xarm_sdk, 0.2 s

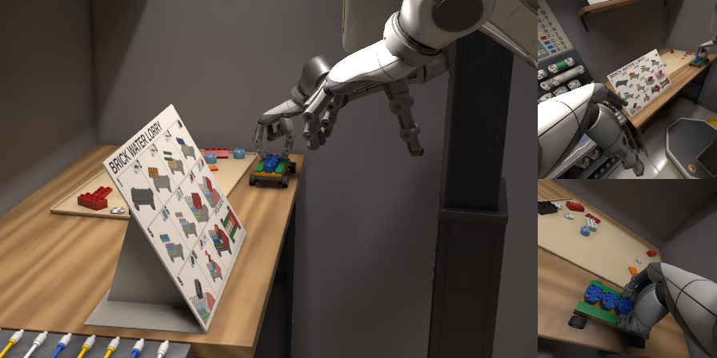R 372 -369 62, 0 4 -100, 100 -6 0, 31, tips 15 26 133, 26 73 135, 6 73 134, -11 47 60. L 30 500 345, -7 -33 -94, -98 19 0, 104, tips 9 10 133, 25 -112 135, 6 -113 135, -11 -113 131. Base. Camera -87 1430 578, 24 -92 -30, -97 -26 2
right.set_servo_cartesian([372.1, -369.0, 62.5, -179.8, -2.3, 86.4])
right.set_gripper_position(252)
right.move_thumb(14.6, 26.1, 133.4)
right.move_index(25.5, 73.0, 135.2)
right.move_middle(5.9, 73.1, 134.1)
right.move_ring(-10.7, 46.9, 60.4)
left.set_servo_cartesian([29.9, 499.8, 345.5, 179.8, -19.9, -101.1])
left.set_gripper_position(850)
left.move_thumb(8.8, 9.9, 133.1)
left.move_index(24.9, -112.5, 134.8)
left.move_middle(6.5, -112.6, 135.3)
left.move_ring(-11.4, -113.2, 131.3)
base.move(0.0, 0.0, 0.0)

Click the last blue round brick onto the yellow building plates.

right.set_servo_cartesian([372.3, -369.0, 62.4, -179.8, -2.3, 86.4])
right.set_gripper_position(349)
right.move_thumb(13.8, 20.5, 133.8)
right.move_index(25.5, 80.0, 135.2)
right.move_middle(6.3, 80.2, 134.6)
right.move_ring(-10.7, 43.7, 67.7)
left.set_servo_cartesian([30.0, 499.8, 345.2, 179.8, -19.9, -101.1])
base.move(-0.1, 0.0, 0.0)
